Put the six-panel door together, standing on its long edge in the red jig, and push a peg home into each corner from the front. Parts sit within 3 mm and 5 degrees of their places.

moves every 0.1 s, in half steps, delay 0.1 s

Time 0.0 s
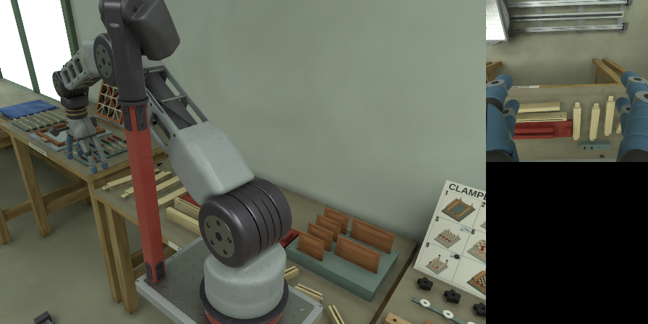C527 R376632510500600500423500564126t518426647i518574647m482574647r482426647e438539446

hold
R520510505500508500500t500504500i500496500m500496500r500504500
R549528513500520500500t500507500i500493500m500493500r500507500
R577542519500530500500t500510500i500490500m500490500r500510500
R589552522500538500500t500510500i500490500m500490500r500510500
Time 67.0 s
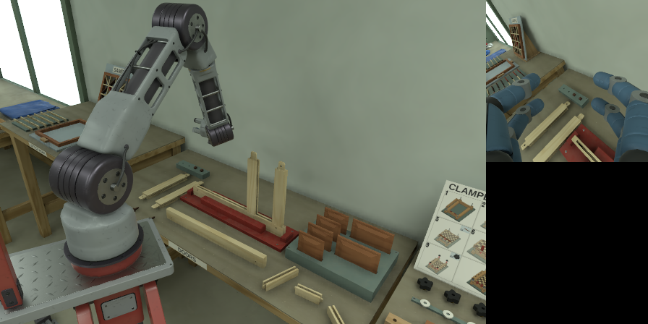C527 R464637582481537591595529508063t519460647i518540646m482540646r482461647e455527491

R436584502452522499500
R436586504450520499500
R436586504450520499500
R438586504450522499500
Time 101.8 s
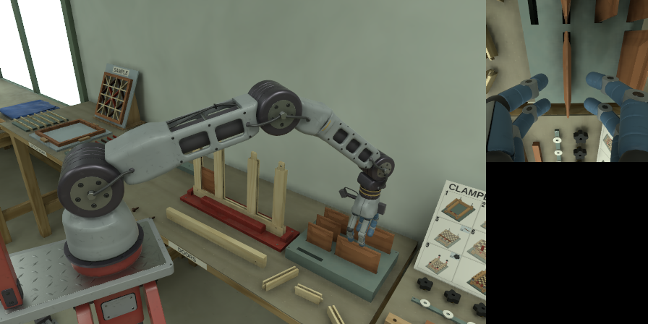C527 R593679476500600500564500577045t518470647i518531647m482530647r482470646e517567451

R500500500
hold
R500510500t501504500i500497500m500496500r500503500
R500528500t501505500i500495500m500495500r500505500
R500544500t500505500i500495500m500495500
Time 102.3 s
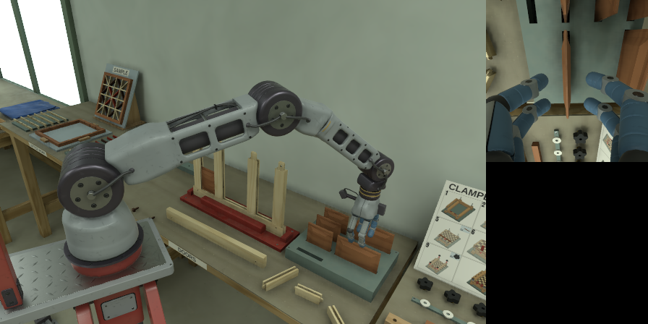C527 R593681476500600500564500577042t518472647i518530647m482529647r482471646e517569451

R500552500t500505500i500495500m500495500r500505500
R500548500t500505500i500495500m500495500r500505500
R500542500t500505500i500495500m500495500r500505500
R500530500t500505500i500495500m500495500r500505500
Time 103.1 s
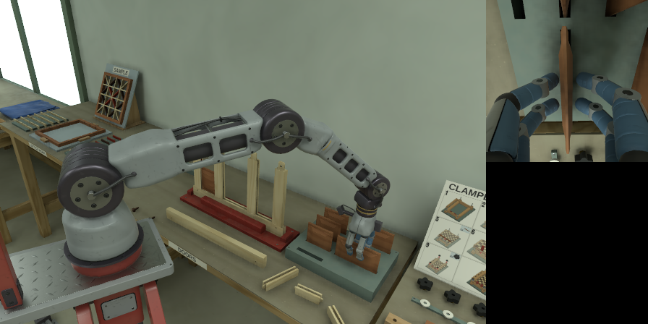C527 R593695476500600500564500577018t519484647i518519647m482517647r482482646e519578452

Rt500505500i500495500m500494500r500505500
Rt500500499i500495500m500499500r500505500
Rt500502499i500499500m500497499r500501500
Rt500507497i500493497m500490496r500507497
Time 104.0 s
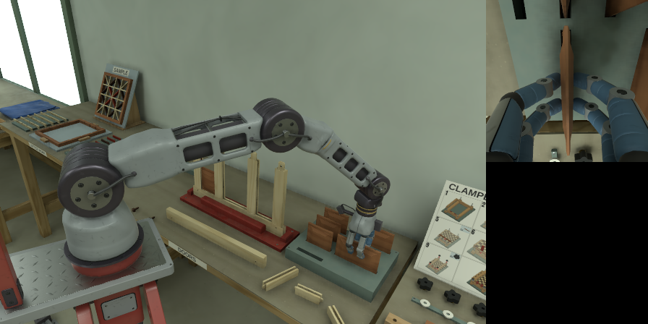C527 R593692476500600500564500577009t519488647i518513646m482512647r482488646e519578452

R500398500
R500392500
R500390500
R496392502
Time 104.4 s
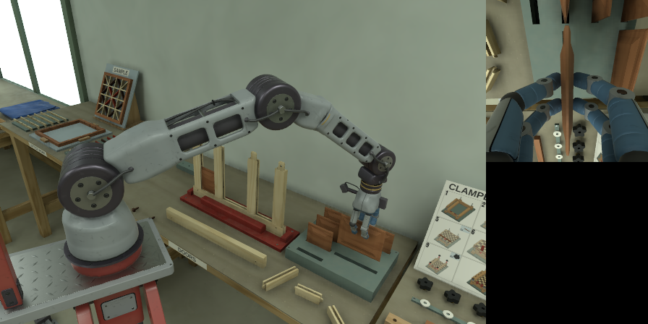C527 R593668476500600500564499577008t519488647i518513646m482512647r482488646e515560450

R492392505
R483394509
R473396514500502500500
R462400522
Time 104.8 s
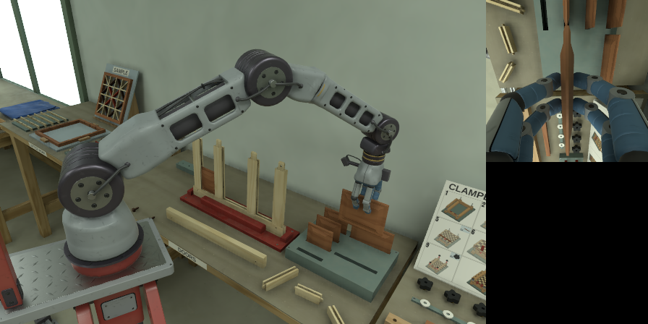C527 R591648477501600501564499577008t519488647i518513646m482512647r482488646e510549449

R452408529500504502500
R441418536
R431430541500504502500
R421442547
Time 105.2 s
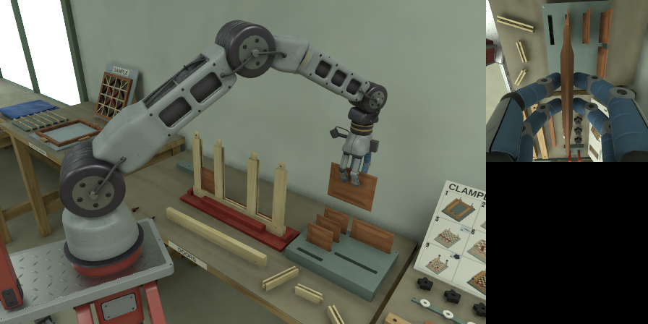C527 R580630484500600501566499576008t519488647i518513646m482512647r482488646e500534450

R414454550500502500500
R410464552500502500500
R408474554
R408482554500502502500
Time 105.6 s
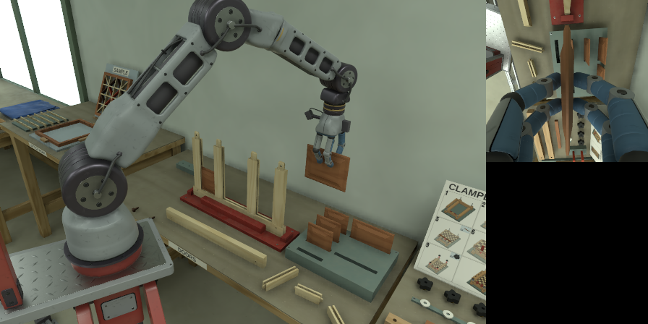C527 R562621495501600500567499574008t519488647i518513646m482512647r482488646e487521453

R406486556
R406486556500502500500
R406486556
R406486554
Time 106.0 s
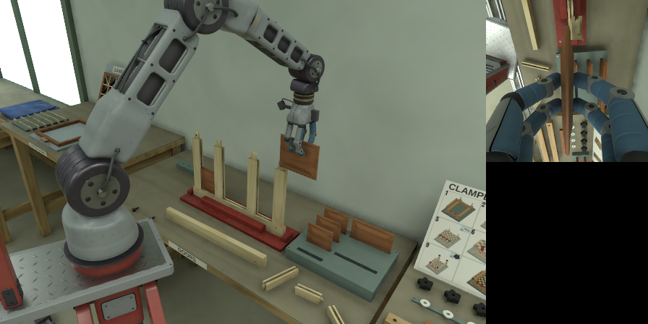C527 R539617508501600500568499573008t519488647i518513646m482512647r482488646e471512457

R406486556500498502500
R406486556
R406486556
R406486556500498500500
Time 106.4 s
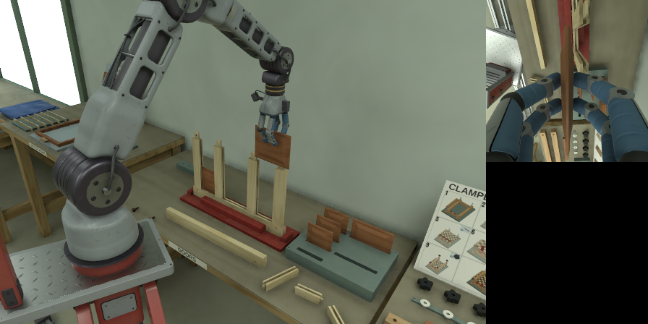C527 R519614520500600500567500574008t519488647i518513646m482512647r482488646e461507460

R406486556500496500500
R406488556
R406486554502496502500
R410488558
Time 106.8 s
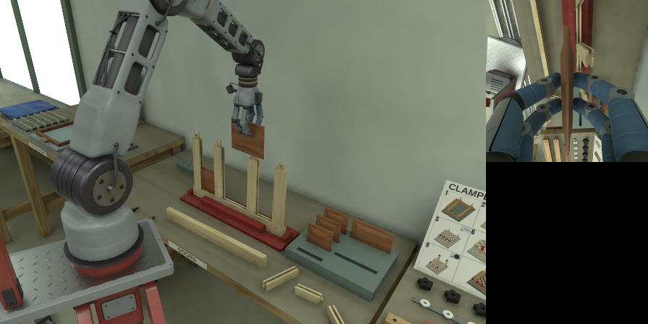C527 R502612531501600500566499575008t519488647i518513646m482512647r482488646e453505463

R418490563500496502500
R447500571500496500500
R493512574
R527520570
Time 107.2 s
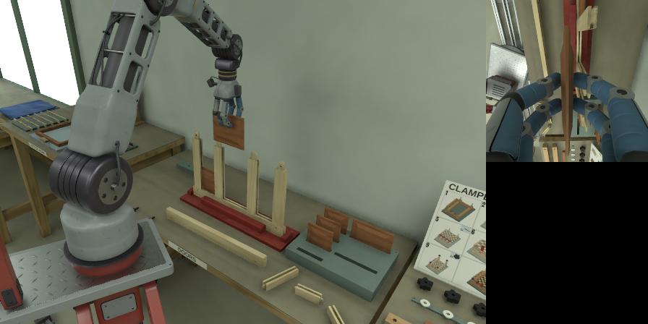C527 R489611546501600500564499577008t519488647i518513646m482512647r482488646e448508471

R538520557
R530512536
R515504517
hold
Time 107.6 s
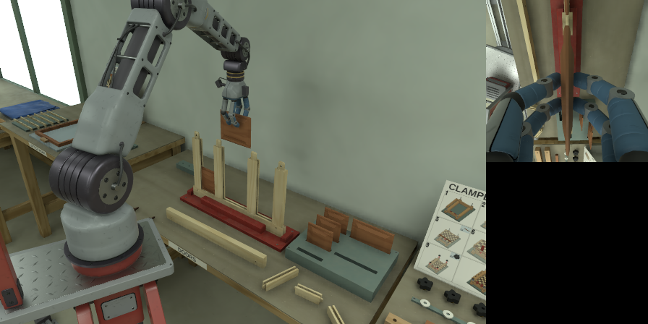C527 R495614555500600500564500577008t519488647i518513646m482512647r482488646e452515479

hold
hold
R500520500500498502500
R502540500500496502500
R502546500
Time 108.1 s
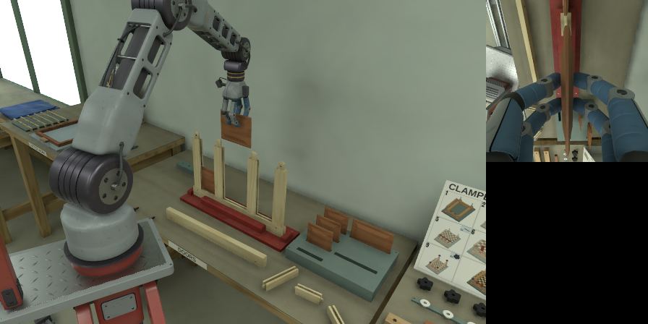C527 R495617555499600500563500578008t519488647i518513646m482512647r482488646e453516480

R500538498
R500536500
R500532500
R500520500
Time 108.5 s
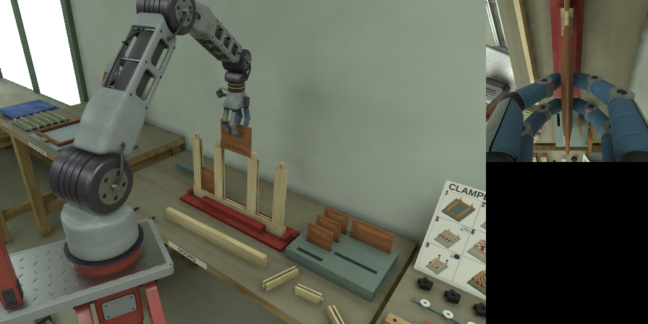C527 R495626555499600500562500578008t519488647i518513646m482512647r482488646e455519482

hold
hold
hold
R498528500502500500500
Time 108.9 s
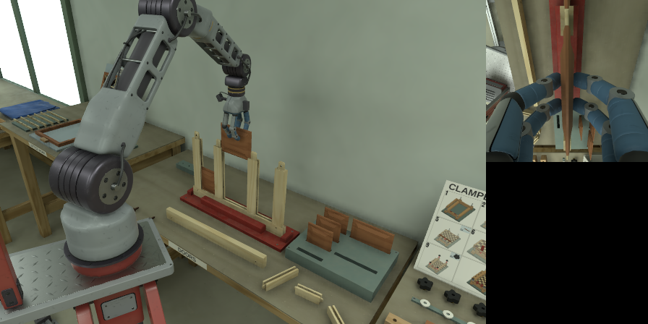C527 R495627555499600500562500578008t519488647i518513646m482512647r482488646e455519482

R498558500504500498500
R498578498509500493500
R496578496515500487500
R496578496519500483500
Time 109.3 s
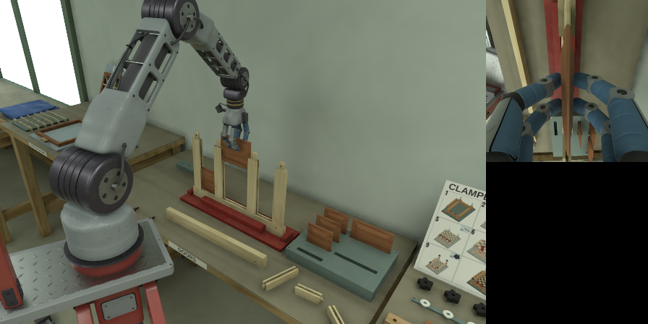C527 R494642555504600506562492578008t519489647i518513646m482512647r482488646e456522485

R496582496519500483500
R496588496515500489500
R498592498508500495500
R500596500
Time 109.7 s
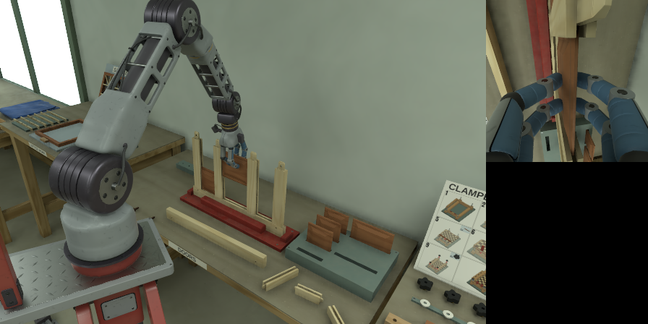C527 R494660554512598516561480577009t519489646i518514647m482513647r482489645e457527490

R500596500
R500586500
R500572500
R500554500
